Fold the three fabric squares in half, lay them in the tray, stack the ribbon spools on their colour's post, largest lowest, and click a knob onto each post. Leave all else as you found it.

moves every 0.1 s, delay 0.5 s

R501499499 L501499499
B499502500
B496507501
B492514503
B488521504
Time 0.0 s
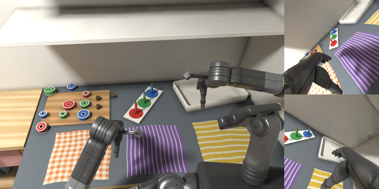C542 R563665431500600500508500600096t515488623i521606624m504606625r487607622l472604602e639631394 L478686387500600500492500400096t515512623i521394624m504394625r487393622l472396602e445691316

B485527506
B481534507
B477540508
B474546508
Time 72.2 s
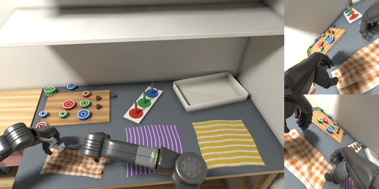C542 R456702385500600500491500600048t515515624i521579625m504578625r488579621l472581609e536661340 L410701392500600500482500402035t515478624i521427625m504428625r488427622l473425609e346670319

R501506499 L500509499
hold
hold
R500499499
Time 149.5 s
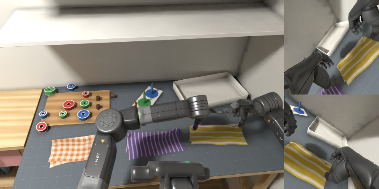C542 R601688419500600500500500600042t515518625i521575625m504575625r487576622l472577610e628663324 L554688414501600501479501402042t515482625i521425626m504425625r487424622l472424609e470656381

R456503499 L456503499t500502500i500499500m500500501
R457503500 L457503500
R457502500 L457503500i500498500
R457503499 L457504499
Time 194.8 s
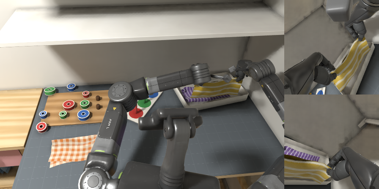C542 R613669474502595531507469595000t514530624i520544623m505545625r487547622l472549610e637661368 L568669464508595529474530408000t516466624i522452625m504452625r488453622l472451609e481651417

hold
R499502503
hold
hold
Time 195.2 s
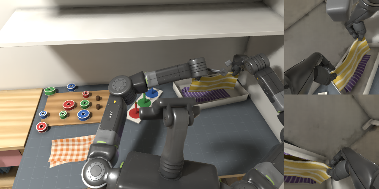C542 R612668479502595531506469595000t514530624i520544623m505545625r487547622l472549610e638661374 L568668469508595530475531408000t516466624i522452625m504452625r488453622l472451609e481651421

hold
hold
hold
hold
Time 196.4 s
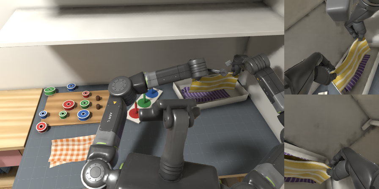C542 R612669480502595531506469595000t514530624i520544623m505545625r487547622l472549610e637661374 L568669469508595529475531408000t516466624i522452625m504452625r488453622l472451609e481651421

R504513498494500500500 L505514498494496501500
R503516498494500500500 L504516499494496502500
R502516500494500500500 L503516499495497501500
R501517501495500500500 L501516501497498501500
R499516503 L499517503497499500500
R497516506498500500500 L497516506
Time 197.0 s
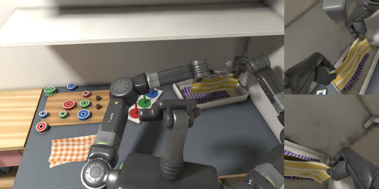C542 R614672479501597526506474596000t514530624i520544623m505545625r487547622l472549610e637662374 L569672468506597525478526406000t516466624i522452625m504452625r488453622l472451609e484652421

R496514508498500500500 L496515508498500500500
R496514510 L495514510
R496513510 L495514510498500501500
R496513510499500500500 L496513511
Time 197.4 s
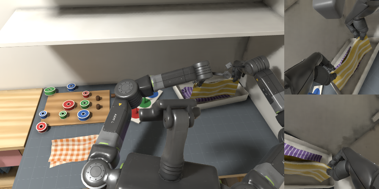C542 R615679479501598520506480598000t514530624i520545623m505545625r487547622l472549610e637664376 L570679469504598520481520404000t516466624i522453625m504452625r488453622l472451609e487655421

R495512510 L496513510499500500500
R495513511498500500500 L496513511499500500500e500506501
R496513511 L495512511
R495512511499500500500 L495512512498500500500
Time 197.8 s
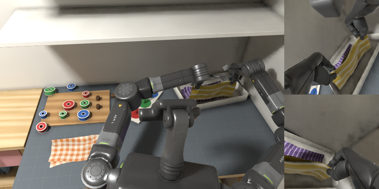C542 R614685483501598517506482598000t514530624i520545623m505545625r487547622l472549610e634666379 L569685472504598518481518404000t516466624i522453625m504452625r488453622l472451609e486659422

R496511511499500500500 L495512512
R495511512 L495512512
R496512512 L495511511500500500500
R495512512 L495511512
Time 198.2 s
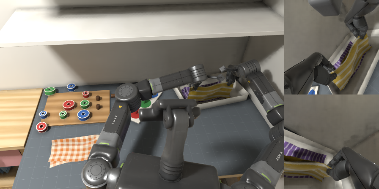C542 R612691487501599515506485599000t514530624i520545624m505545625r487547622l472549610e631667382 L568691477503599516480516403000t516466624i522453625m504452625r488453622l472451609e486661422

R495511512 L495511512
R495510512 L496511512
R495510512 L495511513
R495510513 L495511513
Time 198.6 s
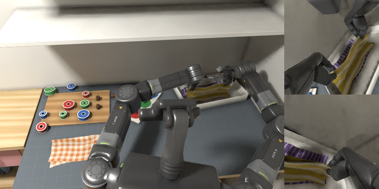C542 R611696492501599514506486599000t514530624i520545624m505545625r487547622l472549610e627669386 L567696481503599514480514403000t516466624i522453625m504452625r488453622l472451609e486664423

R495511513 L494511513
R495510513 L495510513
R495509512 L495509513
R495507510 L496507510
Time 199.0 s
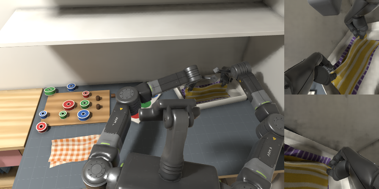C542 R610700497501599514506486599000t514530624i520545624m505545625r487547622l472549610e622670390 L565700486503599514480514403000t516466624i522453625m504452625r488453622l472451609e486667423

R497504507 L497505506
R498501502 L498502503
hold
R499499498 L498498499
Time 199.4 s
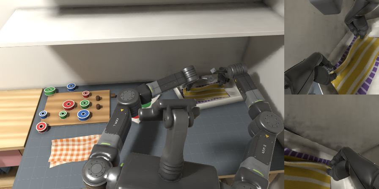C542 R608705502501599514506486599000t514530624i520545624m505545625r487547622l472549610e616672394 L564705492503599514480514403000t516466624i522453625m504452625r488453622l472451609e487670423

hold
hold
hold
hold
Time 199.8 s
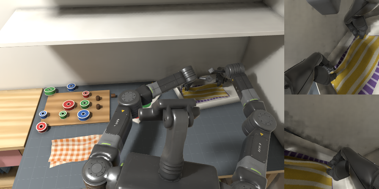C542 R608706505501599514506486599000t514530624i520545624m505545625r487547622l472549610e613672396 L563706494503599514480514403000t516466624i522453625m504452625r488453622l472451609e488671423

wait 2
Rt502515496i500497499m500500499r500502500l500502500 Lt501487496i499506497m501502498r500498500l500498500
Rt501506498i501511503m499510501r500509501l498508501 Lt500496499i499495501m500492500r499489501l498492501
Rt501496500i501518503m499522503r499518501l499519501 Lt499506500i500483502m500485500r500484501l499482501
Rt501491500i500520501m500516500r500521501l500520500 Lt499510500i500478501m500483500r500483500l500481500
R498498498t500490501i500517500m500513499r501513499l501513499 Lt500511500i500481499m500486500l501489499
Ri500510499m500507499r501507499l502506499 Lt500506500i499490499m500491500r500491499l501493499
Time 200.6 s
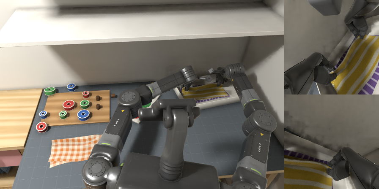C542 R608706505501599514506486599000t514530624i520545624m505546625r487547622l472549610e613672396 L563706494503599514480514403000t516466624i522453625m504452625r488453622l472451609e488671423

hold
Lr500497500l501497500
hold
hold
